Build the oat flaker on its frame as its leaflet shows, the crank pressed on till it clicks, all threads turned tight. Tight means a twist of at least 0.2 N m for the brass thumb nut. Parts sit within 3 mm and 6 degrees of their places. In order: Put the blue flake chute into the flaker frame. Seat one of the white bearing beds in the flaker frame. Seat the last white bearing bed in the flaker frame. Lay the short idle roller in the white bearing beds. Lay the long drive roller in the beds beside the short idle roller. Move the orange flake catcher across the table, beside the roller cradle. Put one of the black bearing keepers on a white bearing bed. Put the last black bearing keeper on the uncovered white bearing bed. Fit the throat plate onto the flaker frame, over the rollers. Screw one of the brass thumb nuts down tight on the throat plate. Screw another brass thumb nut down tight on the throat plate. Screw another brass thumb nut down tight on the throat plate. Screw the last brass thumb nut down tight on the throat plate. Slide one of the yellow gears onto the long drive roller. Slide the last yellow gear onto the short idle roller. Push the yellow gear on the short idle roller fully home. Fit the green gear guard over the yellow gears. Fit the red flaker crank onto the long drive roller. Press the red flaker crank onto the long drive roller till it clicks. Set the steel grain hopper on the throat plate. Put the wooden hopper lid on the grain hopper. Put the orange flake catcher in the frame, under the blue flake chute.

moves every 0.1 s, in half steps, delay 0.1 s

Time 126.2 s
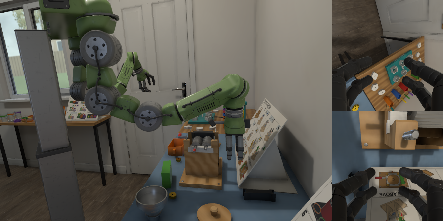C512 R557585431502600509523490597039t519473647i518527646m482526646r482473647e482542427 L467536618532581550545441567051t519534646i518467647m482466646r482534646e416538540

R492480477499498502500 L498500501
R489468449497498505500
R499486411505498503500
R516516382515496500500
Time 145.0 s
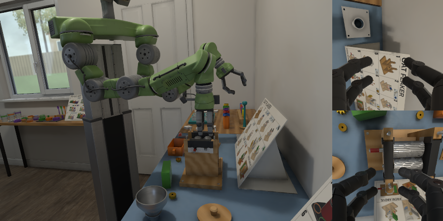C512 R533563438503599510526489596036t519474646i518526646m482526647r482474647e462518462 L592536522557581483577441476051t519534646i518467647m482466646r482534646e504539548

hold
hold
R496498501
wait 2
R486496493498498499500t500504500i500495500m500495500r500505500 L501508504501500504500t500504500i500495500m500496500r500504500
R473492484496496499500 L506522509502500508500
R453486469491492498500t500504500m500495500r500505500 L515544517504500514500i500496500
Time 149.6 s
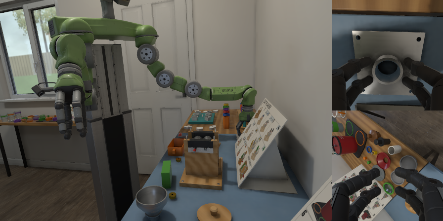C512 R441534369517581444476559577024t518480646i518520647m482520646r482480647e412529464 L611610540499600501596501473046t519531646i518468647m482469646r482532646e536536549

Lt500484495i500525492m500525492r500476493
Lt500470486i500542478m500542478r500459479
Lt499463480i500550468m500550468r500450468
Lt499465481i500548470m500548470r500452470
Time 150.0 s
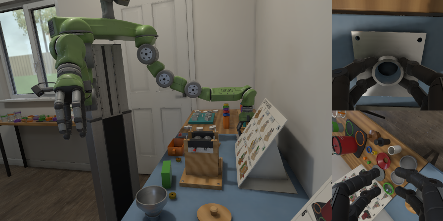C512 R441534369517581444476559577024t518480646i518520647m482520646r482480647e412529464 L611611541500600500596500473032t520524646i518476646m482476646r482525646e535536549

Lt498467483i500546472m500546472r500453472
Lt498468484i500546473m500545473r500454473
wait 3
Lt498469484i500545474m500545474r500455474
L498494499
hold
hold
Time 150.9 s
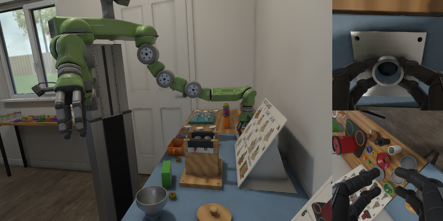C512 R441534369517581444476559577024t518480646i518520647m482520646r482480647e412529464 L612611540500600500596500473031t520523645i518476645m482477645r482524645e536536549

L498494501
hold
L498492501
L498478501i501545473m501545473r501454473
L496458501
L486430502
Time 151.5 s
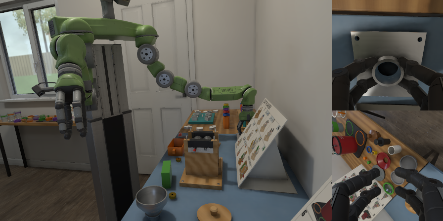C512 R441534369517581444476559577024t518480646i518520647m482520646r482480647e412529464 L612608540500600500596500473031t520523645i518476645m482477645r482524645e535536549

L474406503500502500500
L457388503
L441386505498504501500
L432388501498506501500
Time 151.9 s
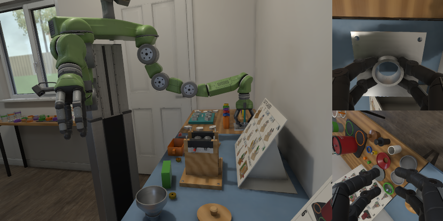C512 R441534369517581444476559577024t518480646i518520647m482520646r482480647e412529464 L606589541501600500596499472031t520523645i518476645m482477645r482524645e530535550

L433394497498508499500
L432406485498514499500i501546473m501545473r501454473
L430422471495520497500i501546473m501545473r501454473
L428440453494528493500i501546473m501545473r501454473
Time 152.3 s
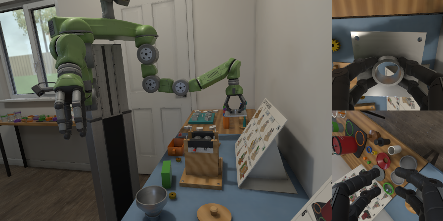C512 R441534369517581444476559577024t518480646i518520647m482520646r482480647e412529464 L592569539504600498593495465030t520523645i518476645m482477645r482524645e518532551

L425456437492536492500i501545473m501545473r501454473
L423474419491542488500i501545473m501545473r501455473e429504490
L422488407492548484500i502545473m502545473r502455473
L420496401493550481500i502545473m502545473r502454473
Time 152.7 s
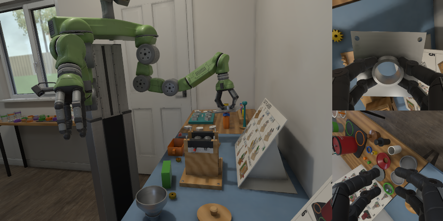C512 R441534369517581444476559577024t518480646i518520647m482520646r482480647e412529464 L578561525512599490580484442031t520523645i518476645m482477645r482524645e504531550

L419498397492552479500t497468484i502546473m502545473r502454473
L419500397494552477500i502546473m502545473r502454473
L422500399494550477500i502546473m502545473r502454473
L437500403496546476500i502545473m502545473r502455473
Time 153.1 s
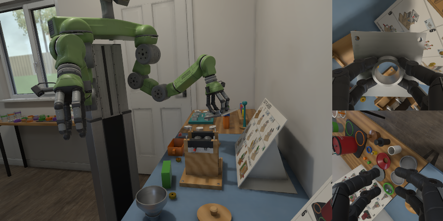C512 R441534369517581444476559577024t518480646i518520647m482520646r482480647e412529464 L562561503523595480551471419031t520523645i518476645m482477645r482524645e490538549

L464498410496540478500i502545473m502545473r502455473
L515498422498530484500i502545473m502545473r502455473
L556498438497520490500i502545473m502545473r502455473
L565498458498512494500i502546473m502545473r502455473
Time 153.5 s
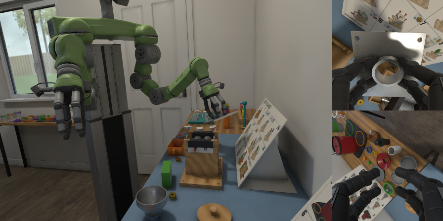C512 R441534369517581444476559577024t518480646i518520647m482520646r482480647e412529464 L559561485529592473524465409031t520523645i518476645m482477645r482524645e487542546

L552498476i502546473m502545473r502454473
L527496491497502497500i502546473m502545473r502454473
Li502546473m502545473r502454473
Li502545473m502545473r502455473
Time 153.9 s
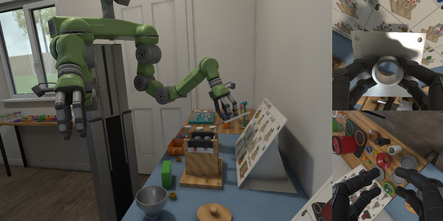C512 R441534369517581444476559577024t518480646i518520647m482520646r482480647e412529464 L568562480530591470520464409031t520523645i518476645m482477645r482524645e495541541

Li502545473m502545473r502455473
Li502545473m502545473r502455473
Li502545473m502545473r502455473
L502500501i502546473m502545473r502454473
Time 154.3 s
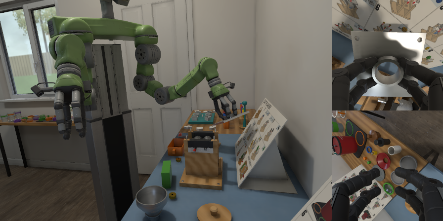C512 R441534369517581444476559577024t518480646i518520647m482520646r482480647e412529464 L567561480530591470520463409031t520523645i518476645m482476645r482524645e495541541

L501500504i502546473m502545473r502454473
L499500504i502546473m502545473r502454473
Li502545473m502545473r502455473
Li502545474m502545474r502455473
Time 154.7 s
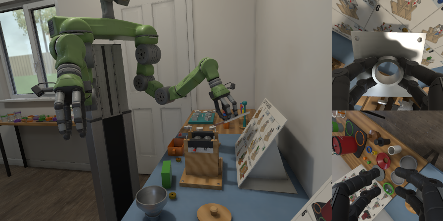C512 R441534369517581444476559577024t518480646i518520647m482520646r482480647e412529464 L568562480530591470520464409031t520523645i518476645m482476645r482524645e495541541

Li502545474m502545474r502455473
Li502545473m502545473r502455473 B500499501
Li502545473m502545473r502455473 B498495509
L499496502i502545474m502545474r502455473 B495487522
Li502545474m502545474r502454473 B492477537
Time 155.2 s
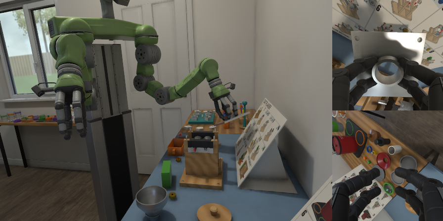C512 R442534369517581444475559577024t518480646i518520647m482520646r482480647e412529463 L568562481530591470520464409031t520523645i518476645m482477645r482524645e494541541

Li503545473m503545473r502454472 B489469550
Li503545473m503545473r503455472 B487462562
Li503545474m503545474r503455473 B486457570
Li503545474m503545474r503455473 B486454575
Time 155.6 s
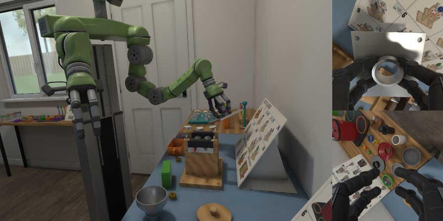C512 R453534367525581447465559573024t518480646i518520647m482520646r482480647e411529457 L563562495534591475532463413031t520523645i518476645m482476645r482524645e482541545

Li503546473m503545473r503454473 B485454576
Li503546473m503545473r503454473 B486455574
Li503546473m503545473r503455473 B487458569
Li503545473m503545473r503455472 B488463561
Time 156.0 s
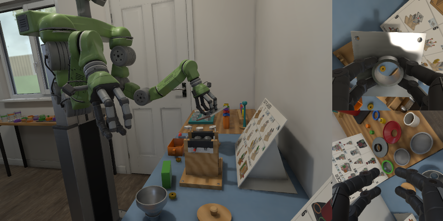C512 R471534367536581453450559564024t518480646i518520647m482520646r482480647e411529445 L551562516539591483550464422031t520523645i518476645m482476645r482524645e462541547

Li503545474m503545474r503455473 B490471549
Li503545474m503545474r503455473 B492479535
Li503546473m503546473r503454472 B495488520
Li503546473m503545473r503454472
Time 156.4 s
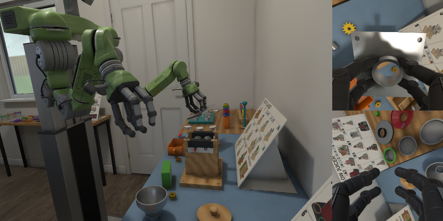C512 R483534368542581459441559556024t518480646i518520647m482520646r482480647e413529438 L540562527541590489561463430031t520523645i518476645m482476645r482524645e448541545

Li503546473m503545473r503455472
Li503545474m503545474r503455473
Li503545474m503545474r503455473
Li503546473m503545473r503455472
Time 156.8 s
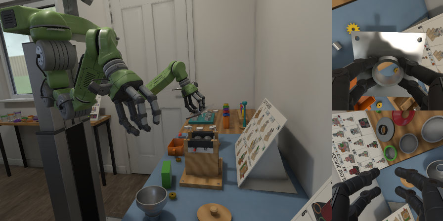C512 R485534370542581459440559555024t518480646i518520647m482520646r482480647e413529437 L540562529541591489562464431031t520523645i518476645m482476645r482524645e446541545

Li503546473m503545473r503455472
Li503546473m503545473r503455472
Li503546473m503545473r503454472
Li503546473m503546473r503454472
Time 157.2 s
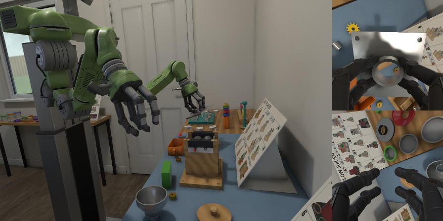C512 R484534369543581460441559555024t518480646i518520647m482520646r482480647e412529437 L539562529541591489562463431031t520523645i518476645m482476645r482524645e446541545

Li503546473m503546473r503454472
L498496501i503546473m503545473r503454472
L496492491502504501500i503546473m503545473r503455472
L494488477505508503500i503546473m503545473r503455472
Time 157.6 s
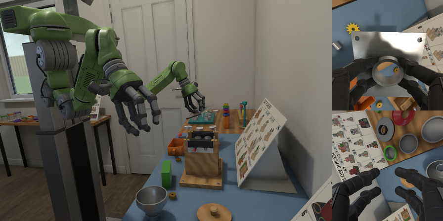C512 R485534370543581460440559555024t518480646i518520647m482520646r482480647e412529437 L540562529541591489562464431031t520523645i518476645m482476645r482524645e446541545

L492482453509518504500i503546473m503545473r503455472
L491476428512526507500i503546473m503545473r503454472
L492468405518536512500i503546473m503546473r503454472
L487466390518542514500i503546473m503546473r503454472
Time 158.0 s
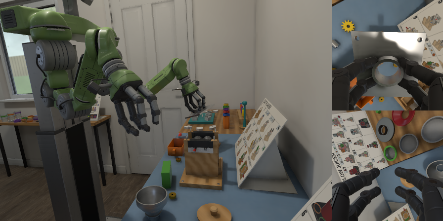C512 R485534370543581459441559555024t518480646i518520647m482520646r482480647e412529437 L538559520536593490555470422031t520523645i518476645m482476645r482524645e449538542

L485468382518544514500i503546473m503545473r503454472
L485474382517546516500i503546473m503545473r503454472
L487484379515548517500i504546473m503545473r503455472
L487494379512548515500i504546473m504545473r503455472
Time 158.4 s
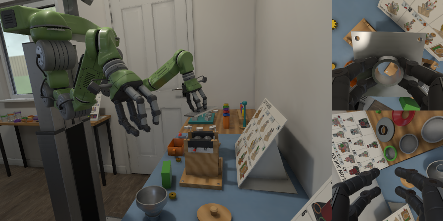C512 R485534369543581459441559555024t518480646i518520647m482520646r482480647e412529437 L536554496523597494530487405031t520523645i518476645m482476645r482524645e458526530

L485504380510548516500i504546473m504545473r503454472
L485512382508548516500i504546473m504545473r504454472
L487518381507548517500i504546473m504546473r504454472
L489522389505544517500i504546473m504545473r504454472
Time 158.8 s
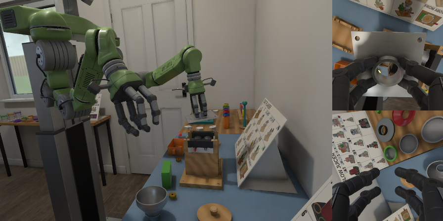C512 R485534369543581459441559555024t518480646i518520647m482520646r482480647e412529437 L533555471509600498496499400031t520523645i518476645m482476645r482524645e467515515

L490524424501530512500i504546473m504545473r504454472
L495526464499516504500i504546473m504545473r504454472
L498518494i504546473m504545473r504454472
L499504504i504546473m504545473r504454472
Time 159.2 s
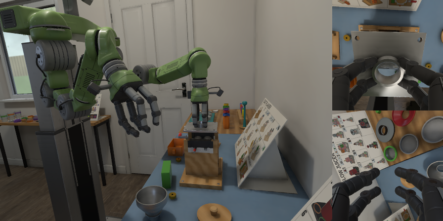C512 R485534369543581460441559555024t518480646i518520647m482520646r482480647e412529437 L531561453499600501474501404031t520523645i518476645m482477645r482524645e473509504

Li504546473m504545473r504454472
Li504546473m504545473r504454472
Li504546473m504545473r504454472
Li504546473m504545473r504454472
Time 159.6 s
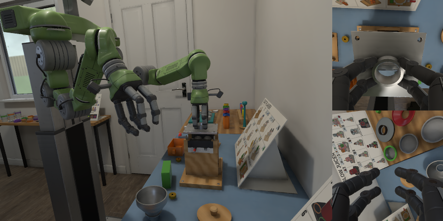C512 R484534369543581460441559555024t518480646i518520647m482520646r482480647e412529437 L531562454500600500473500404031t520523645i518476645m482476645r482524645e473510504

Li504546473m504545473r504454472
L497494505i504546473m504545473r504454472
Li504546473m504545473r504454472
Li504546473m504545473r504454472
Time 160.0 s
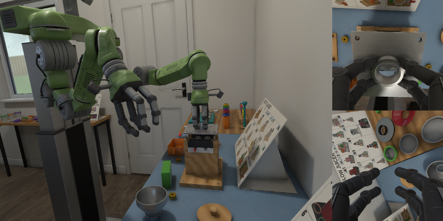C512 R485534369543581460441559555024t518480646i518520647m482520646r482480647e412529437 L531562453500600500473500404031t520523645i518476645m482476645r482524645e473510504

Li504546473m504545473r504454472
Li504546473m504545473r504454472
Li504546473m504545473r504454472
L497498503i504546473m504545473r504454472
L497500503i504546473m504545473r504454472
L497504503i504546473m504545473r504454472
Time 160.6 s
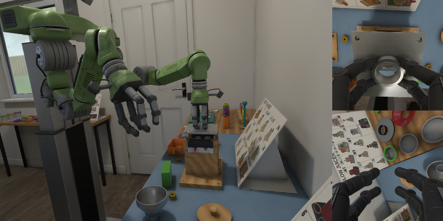C512 R485534369543581460441559555024t518480646i518520647m482520646r482480647e412529437 L531562454500600500473500404031t520523645i518476645m482476645r482524645e473510504

L497510503i504546473m504545473r504454472
L497522505501500498500i504546473m504545473r504454472
L497528505i504546473m504545473r504454472
L497522503500500500500i504546473m504545473r504454472
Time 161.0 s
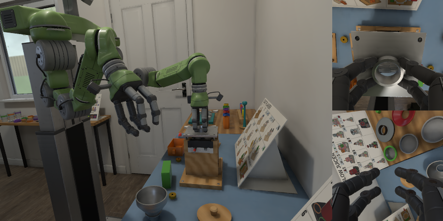C512 R485534369543581460441559555024t518480646i518520647m482520646r482480647e412529437 L531566454501600501473501404031t520523645i518476645m482476645r482524645e472512504

L499510502i504546473m504545473r504454472
L499502502i504546473m504545473r504454472
Li504546473m504545473r504454472
Li505546473m505545473r504454472
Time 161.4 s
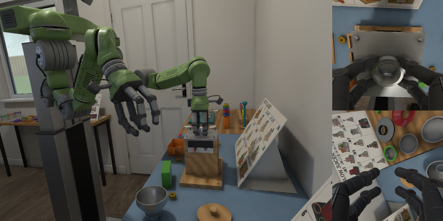C512 R484534369543581460441559555024t518480646i518520647m482520646r482480647e412529437 L531569454501600501473501404031t520523645i518476645m482476645r482524645e472513504

Li505546473m505545473r504454472
L499500502t499481493i503528489m503528489r503472488
Lt500498500i500503500m500503500r500497500
Lt500501500i500499500m500499500r500501500
L499502502t500501500i500499500m500499500r500501500
Lt499501500i500499500m500499500r500501500
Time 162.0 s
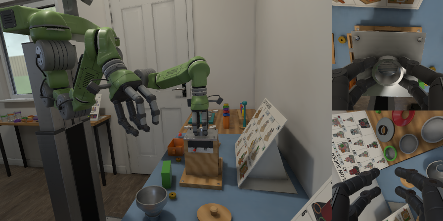C512 R484534369543581460441559555024t518480646i518520647m482520646r482480647e412529437 L531568454501600501473501404035t520525645i518473646m482474646r482526645e472513504

Lt499502500i500499500m500499500r500501500
Lt499506500i500495500m500495500r500505500
Lt499507501i500494501m500494501r500506501
Li500493501m500493501r500507502
Lt499502501i500494501m500494501r500506502
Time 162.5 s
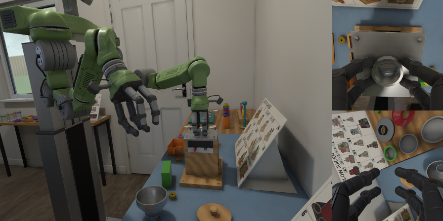C512 R484534369543581460441559555024t518480646i518520647m482520646r482480647e412529437 L531568454501600501473501404044t519531646i518470646m482471646r482529645e472513504

L497498505t500503500i500492500m500491500r500509501
L497488505t500503500i500493500m500492500r500510501
L497472503i500497500m500497500r500509500
L498450501i500501500m500501500r500501500
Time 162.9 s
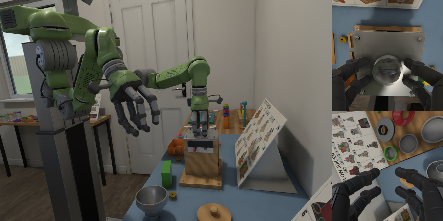C512 R485534369543581460441559555024t518480646i518520647m482520646r482480647e412529437 L531568454500600501473501404056t519535646i518462647m482462646r482537647e472513504

L497442503m500503500r500497500
L497452503i500502500r500496500
L497472503
L499486502i500501500
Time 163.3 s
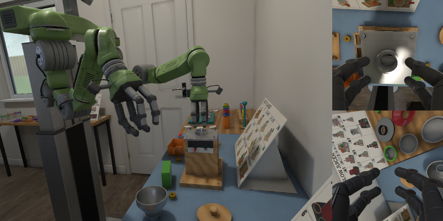C512 R484534369543581460441559555024t518480646i518520647m482520646r482480647e412529437 L531558454501600500473501404057t519536647i518463647m482463646r482538647e473508504

hold
hold
hold
hold
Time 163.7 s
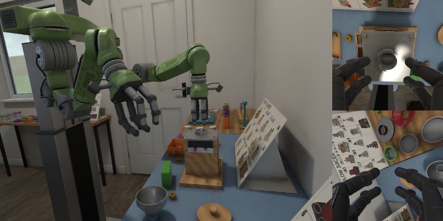C512 R485534369543581460441559555024t518480646i518520647m482520646r482480647e412529437 L531556454501600501473501404056t519536647i518464647m482463646r482537647e473506504

hold
L497498505
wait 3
L495502514500494500500t500495500i500505500m500505500r500495500
L491504529500486500500t500490500i500511500m500510500r500489500
L483510554500470500500t500488500i500512500m500512500r500488500
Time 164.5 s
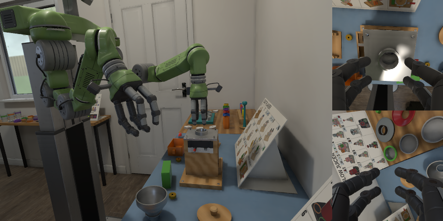C512 R485534369543581460441559555024t518480646i518520647m482520646r482480647e412529437 L530557455501600501476501403052t519533647i518466647m482466646r482535647e472507504

L479514576500456500500t500489500i500512500m500512500r500488500
L472522598500444500500t500495499i500507498m500507499r500493498
L470524613500436500500t500483494i500525491m500524492r500475491
L468528620501430502500t500498500i500502500m500503500r500497500
